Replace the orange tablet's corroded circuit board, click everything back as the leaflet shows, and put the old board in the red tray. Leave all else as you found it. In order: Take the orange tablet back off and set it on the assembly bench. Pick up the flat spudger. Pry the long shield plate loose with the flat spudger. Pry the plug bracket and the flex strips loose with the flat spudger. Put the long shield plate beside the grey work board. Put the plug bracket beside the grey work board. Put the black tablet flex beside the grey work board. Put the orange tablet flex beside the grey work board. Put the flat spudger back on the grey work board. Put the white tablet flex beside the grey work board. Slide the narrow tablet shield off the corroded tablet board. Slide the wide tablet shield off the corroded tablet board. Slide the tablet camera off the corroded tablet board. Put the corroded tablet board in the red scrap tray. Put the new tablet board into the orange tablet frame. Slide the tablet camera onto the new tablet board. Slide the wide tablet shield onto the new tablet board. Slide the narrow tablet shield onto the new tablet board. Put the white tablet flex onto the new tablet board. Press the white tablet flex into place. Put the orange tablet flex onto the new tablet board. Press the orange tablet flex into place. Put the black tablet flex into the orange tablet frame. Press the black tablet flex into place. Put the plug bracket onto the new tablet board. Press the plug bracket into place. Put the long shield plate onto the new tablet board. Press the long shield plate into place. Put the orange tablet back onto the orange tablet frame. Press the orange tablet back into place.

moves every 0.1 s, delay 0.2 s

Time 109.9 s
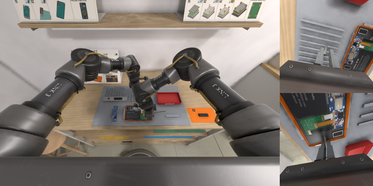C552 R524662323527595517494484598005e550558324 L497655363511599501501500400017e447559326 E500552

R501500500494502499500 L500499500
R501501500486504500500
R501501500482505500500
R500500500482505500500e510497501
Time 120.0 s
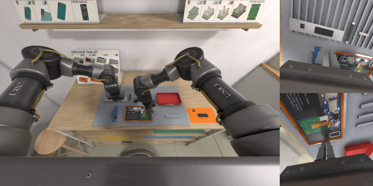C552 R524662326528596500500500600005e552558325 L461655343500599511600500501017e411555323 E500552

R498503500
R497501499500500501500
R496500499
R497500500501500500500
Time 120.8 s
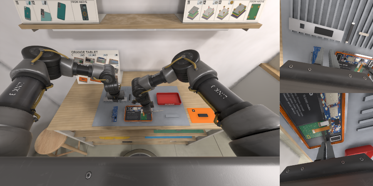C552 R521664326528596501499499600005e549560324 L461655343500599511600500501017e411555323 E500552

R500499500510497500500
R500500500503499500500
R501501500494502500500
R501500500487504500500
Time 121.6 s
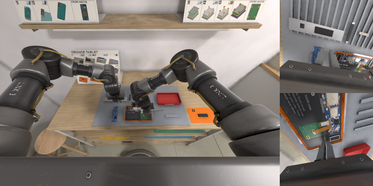C552 R521664326528596509497491600005e548560324 L461655342500599511600500501017e411555323 E500552

R503499500
R504498499 L501500499
R506495500 L507500497e506498502
R510492500501500501500e511490503 L516501493e514500503
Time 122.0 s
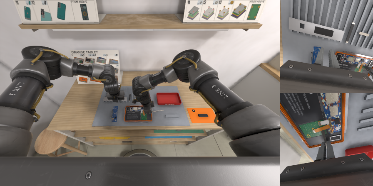C552 R522664325528596498500502600005e550560324 L461655342500599511600500501017e411555323 E500552

R521488499501500502500 L530501486e525502506
R533486499501500503500 L542501480e536504508
R547490497501500503500 L551502476500500500500e546507507
R556494496500500503500 L554504474e551509505
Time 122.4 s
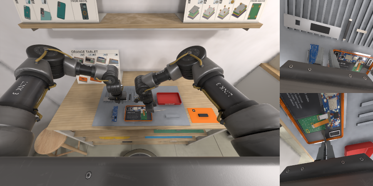C552 R526660325527596499499501600005e556556325 L467655340500599511600500501017e416555324 E500552

R559495496 L555502474e552505503
R556499496499500502500 L553505473
R543498497500500502500 L551503474
R529497498 L548501477
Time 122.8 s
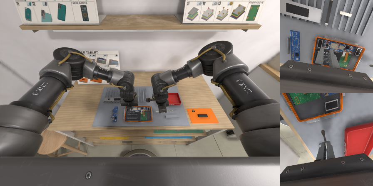C552 R543659324523597500500500600005e577553325 L485657331500599511600500501017e435559326 E500552

R514499498 L537502482
L524501488
L511501494
R499500501
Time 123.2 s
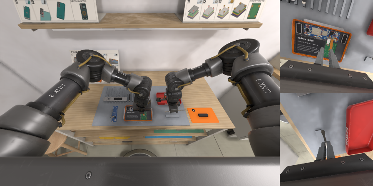C552 R558656323521598500499500600005e591550323 L504657322499599511600500501017e454560325 E500552

L500500500
hold
hold
hold
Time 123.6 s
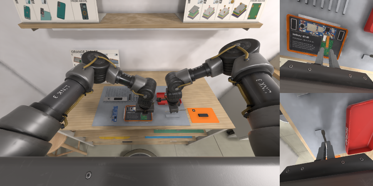C552 R559656323521598500499500600005e591550323 L509657319500599511600500501017e457561324 E500552

L500504500500498500500
L501508499501495500500
L502514498501492500500
L502516499501491500500
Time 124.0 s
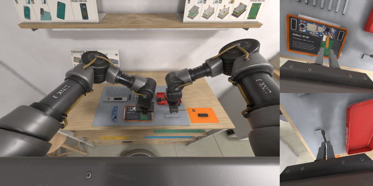C552 R559656323521598500499500600005e591550323 L509658319500599511600500501017e457561324 E500552

L502516499501493500500
L501513499501496500500
L500509499
L500505500500499500500
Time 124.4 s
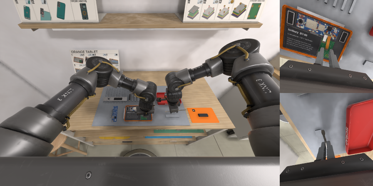C552 R559656323521598500499500600005e591550323 L510663319498599512599500512017e459566323 E500552

hold
hold
hold
L500502501500500500497
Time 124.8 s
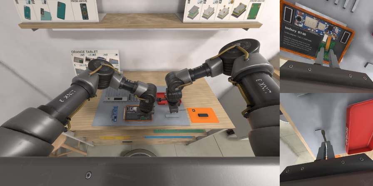C552 R559656323521598500499500600005e591550323 L510666319498599512599500514017e460568322 E500552

hold
hold
L499502500500500500497
hold
L498502500500500501497
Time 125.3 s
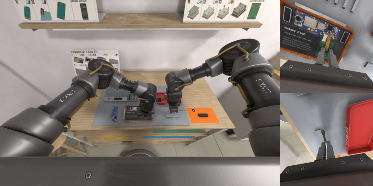C552 R559656323521598500499500600005e591550323 L510666319499599512599500514012e460568322 E500552

hold
hold
L498502501
hold
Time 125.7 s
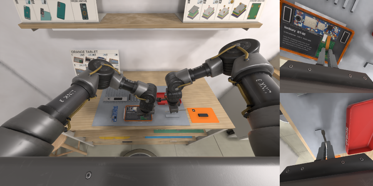C552 R559656323521598500499500600005e591550323 L510666319498599512599500514010e460568322 E500552

hold
L499499501
L499497500
L500495500
L500495500
hold
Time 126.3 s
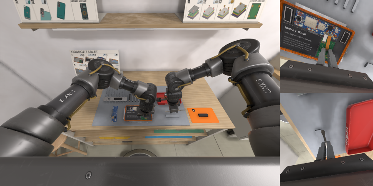C552 R559656323521598500499500600005e591550323 L510665319498599512599500514010e460568322 E500552

L500498499
hold
hold
hold
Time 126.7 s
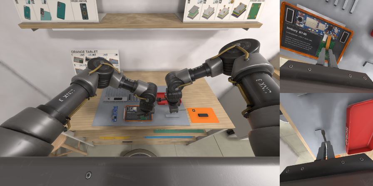C552 R559656323521598500499500600005e591550323 L510664319498599512599501514010e460567322 E500552

L497498503
L493495508
L486491516500501500500
L480489523500502500500
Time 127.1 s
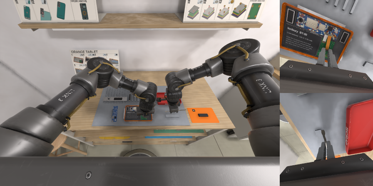C552 R559656323521598500499500600005e591550323 L509663319498599512599501514010e459567323 E500552

L472491531500503500500
R498500500 L467495536500503500500e465487506
R490500501 L462499541500503500500
R478501502500500499500 L462500543500504500500
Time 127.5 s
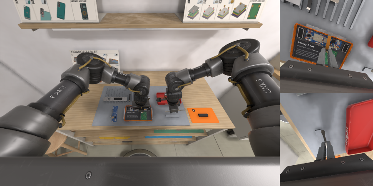C552 R559656323521598500499500600005e591550323 L502660327498599512599500512010e451563325 E500552

R461502504500500498500 L460502543500504500500
R447502506500500497500 L460502544500504499500
R439502506500500496500 L459502544500503500500
R439503506501500496500 L460502543500503500500
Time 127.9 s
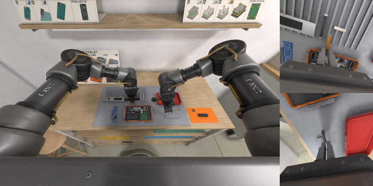C552 R549657325522597500500500600005e583551324 L485661346499599512600501506010e437560326 E500552

R447505504501500497500 L467504537501503500500
R457507503 L474507530501503500500
R473507502 L485509517
R484507501 L493509509
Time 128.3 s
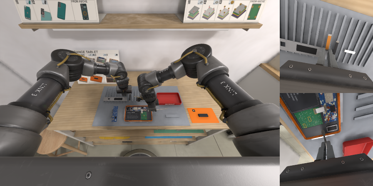C552 R528659327527596500500500600005e558555325 L473662361500599512600500502010e429560326 E500552

R494504500 L498508502
L500505500
hold
hold
